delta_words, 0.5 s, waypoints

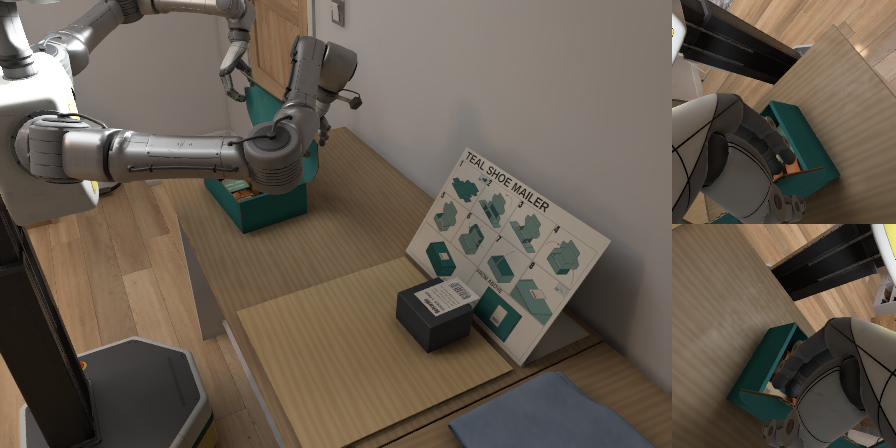R -59 620 1224, 13 89 44, -88 31 -36, 31, tips 15 27 134, 25 74 135, 7 75 135, -11 75 132. L -275 620 1581, 46 88 -10, 73 -31 61, 31, tips 15 -28 135, 25 -75 136, 6 -74 135, -11 -75 131. Base. Camera 857, 0 57 82, 100 0 0

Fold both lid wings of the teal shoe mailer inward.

R right 0 close 17t502509500i500491500m500490500r500488500 L right 0 close 19t502490500i500510500m500510500r500510500 B500500500
